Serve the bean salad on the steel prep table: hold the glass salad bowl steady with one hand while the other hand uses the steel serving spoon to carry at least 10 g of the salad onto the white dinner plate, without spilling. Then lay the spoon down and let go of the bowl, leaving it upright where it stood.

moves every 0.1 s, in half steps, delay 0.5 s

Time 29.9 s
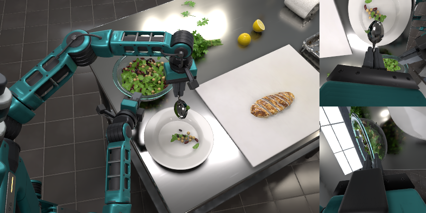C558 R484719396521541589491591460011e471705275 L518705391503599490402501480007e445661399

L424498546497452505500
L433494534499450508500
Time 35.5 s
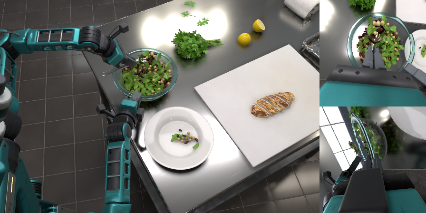C558 R484719396521541589491591460011e471705275 L479711429556579523538500407007e376680418

hold
hold
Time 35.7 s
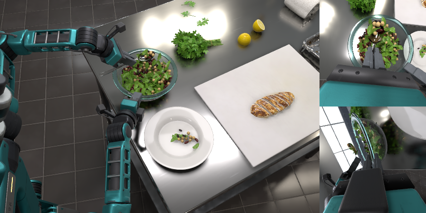C558 R484719397521541589491591460011e471705275 L479710429559577524538500407007e374681418

L502500499499502498500e499508498
L501500494499512498500e496510498
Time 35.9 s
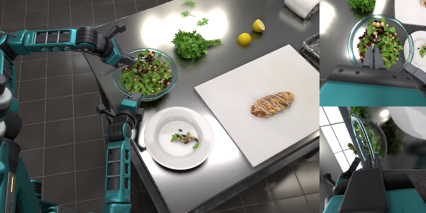C558 R484719397521541589491591460011e471705275 L479710429559577524538500407007e374681418

L500498490500524500500
L500500487501532502500
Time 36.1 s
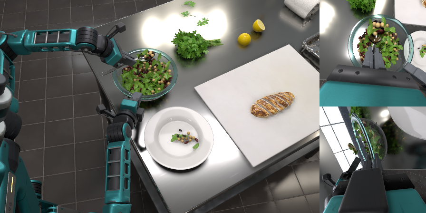C558 R484719397521541589491591460011e471705275 L479710429559577524538500407007e374681418

L501498486500534500500
L504498486500536500500
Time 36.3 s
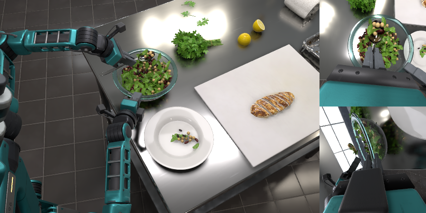C558 R484719397521541589491591460011e471705275 L479710428559577524537500407007e374681418

L507498486500536500500
L509500485500536500500
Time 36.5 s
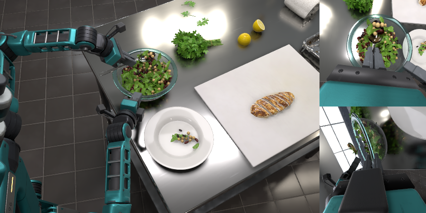C558 R484719396521541589491591460011e471705275 L479710428561577520532500405007e373682418

L510500484500536500500
L513498484500536500500
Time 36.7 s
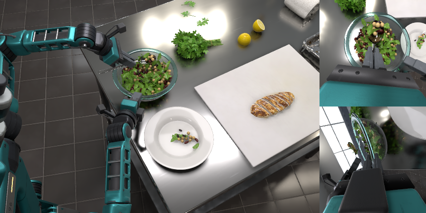C558 R484719396521541589491591460011e471705275 L479710426563577512519500402007e372683417

L514498486500538500500
L516500485500538500500
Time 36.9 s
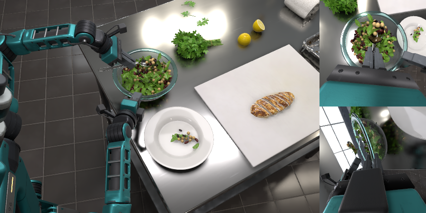C558 R484719396521541589491591460011e471705275 L479710425564577506509500400007e372683417

L516500485500536500500
L519498485500536500500
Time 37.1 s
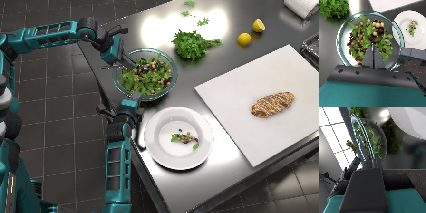C558 R484719396521541589491591460011e471705275 L480710423564577495491500400007e373682418

L522498482501536502500
L523500481503536500500
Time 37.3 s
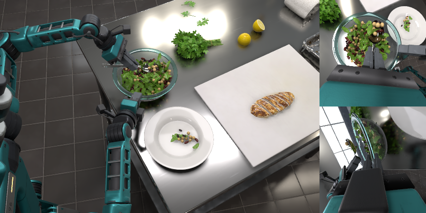C558 R484719396521541589491591460011e471705275 L482710421562577486477500403007e375681418

L525500480502536499500e551476502
L528500477500536500500e557472500
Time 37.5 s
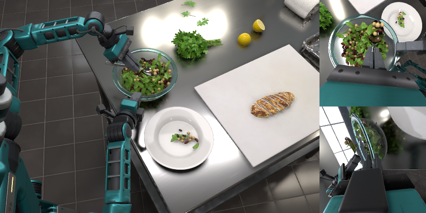C558 R484719396521541589491591460011e471705275 L484710420559577477463500407007e379680419

L533498473501536502500e566472498
L537500470504536502500e572470493
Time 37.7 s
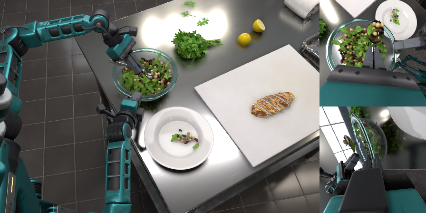C558 R484719396521541589491591460011e471705275 L486710418555577469451500413007e383678420

L541504464504538502500e578472488
L545504460505538503500e584482483
